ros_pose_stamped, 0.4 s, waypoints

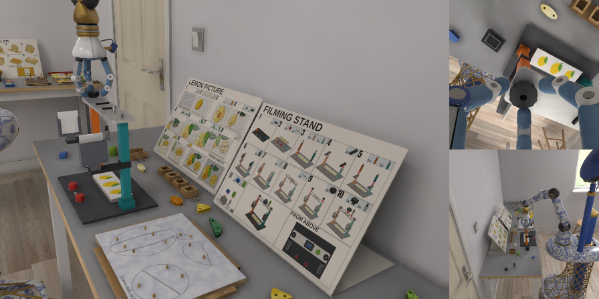R 420 -175 264, 1 -1 -100, -2 -100 1, 39, tips 0 -28 147, 24 14 147, -24 14 146. Base. Camera 167 -1270 476, 51 79 -33, 85 -53 4
pose: {position: {x: 0.4204, y: -0.1747, z: 0.2643}, orientation: {x: 1.000, y: -0.011, z: 0.003, w: 0.003}}
gripper: {position: 0.0392}
thumb: {thumb_x: 0.0000, thumb_y: -0.0276, thumb_z: 0.1470}
index: {index_x: 0.0238, index_y: 0.0142, index_z: 0.1467}
middle: {middle_x: -0.0238, middle_y: 0.0138, middle_z: 0.1461}
base: {forward: 0.0000, left: 0.0000, turn_left: 0.000}

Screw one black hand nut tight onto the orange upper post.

pose: {position: {x: 0.4199, y: -0.1748, z: 0.2644}, orientation: {x: 0.905, y: 0.426, z: 0.005, w: 0.003}}
gripper: {position: 0.0389}
thumb: {thumb_x: 0.0000, thumb_y: -0.0276, thumb_z: 0.1471}
index: {index_x: 0.0242, index_y: 0.0139, index_z: 0.1459}
middle: {middle_x: -0.0240, middle_y: 0.0138, middle_z: 0.1461}
base: {forward: 0.0001, left: -0.0001, turn_left: 0.000}
